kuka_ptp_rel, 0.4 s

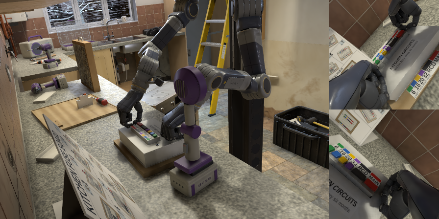R joints -12 57 -65 55 18 -67 58, 571 125 975, 0 0 -100, 99 16 0, 0, tips 16 37 105, 20 54 107, 6 45 72, -10 41 64, -22 40 57. L joints 58 23 -40 91 36 -77 -34, 498 322 971, 0 0 -100, -94 33 -1, 0, tips 18 -40 104, 19 -53 104, 7 -44 70, -10 -41 62, -21 -40 56. Torso joints 728. Base. Camera 868 1016 1402, -41 -83 -37, -87 48 -10

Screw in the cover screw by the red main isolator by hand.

R: PTP_REL {A1 0.11, A2 0.03, A3 0.05, A4 0.21, A5 0.04, A6 -0.15, A7 -0.07}
R: GRIP(3.1)
R: SET_thumb({thumb_x -1.4, thumb_y -8.5, thumb_z 1.7})
R: SET_index({index_x -1.7, index_y 10.1, index_z 2.0})
L: PTP_REL {A1 -0.05, A2 -0.01, A3 -0.03, A4 0.05, A5 -0.07, A6 0.00, A7 0.08}
